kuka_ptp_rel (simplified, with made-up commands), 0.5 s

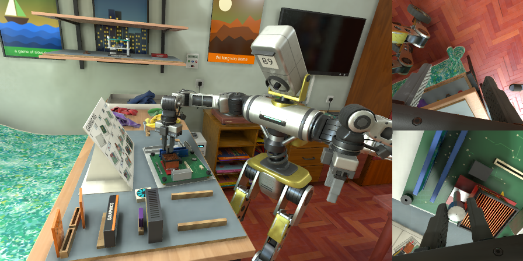R joints 73 71 -66 114 -92 100 23, 386 -320 108, 0 0 -100, -33 94 0, 26. L joints 112 80 -86 131 -69 107 -13, 290 300 208, 0 0 -100, 92 38 0, 71. Torso joints 404. Base. Camera 937 411 558, -65 -66 -36, -73 68 8

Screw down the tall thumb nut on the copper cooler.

R: PTP_REL {A1 -0.31, A2 -0.14, A3 0.43, A4 0.07, A5 -0.18, A6 0.32, A7 -63.91}
L: PTP_REL {A1 -0.03, A2 0.03, A3 -0.03, A4 0.04, A5 -0.05, A6 -0.04, A7 -0.01}
